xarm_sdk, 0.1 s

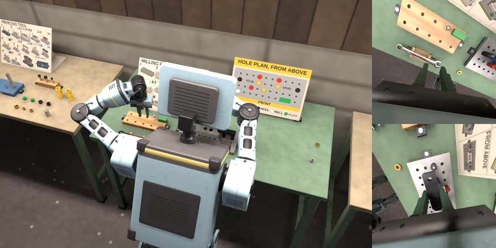R 468 94 132, 0 -1 -100, 100 0 0, 28. L 380 339 169, 0 0 -100, 23 -97 0, 30. Base. Camera -751 -342 1468, 64 25 -73, 33 -94 -4
right.set_servo_cartesian([467.6, 93.7, 132.3, 180.0, 0.6, 89.9])
right.set_gripper_position(214)
left.set_servo_cartesian([380.1, 339.3, 169.1, -180.0, -0.1, 13.3])
left.set_gripper_position(230)
base.move(0.0, 0.0, 0.0)

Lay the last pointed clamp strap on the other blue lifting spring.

right.set_servo_cartesian([477.4, 106.3, 127.3, 179.7, 0.3, 89.9])
right.set_gripper_position(0)
left.set_servo_cartesian([380.0, 338.8, 168.9, -180.0, -0.1, 13.3])
base.move(0.1, 0.0, 0.0)
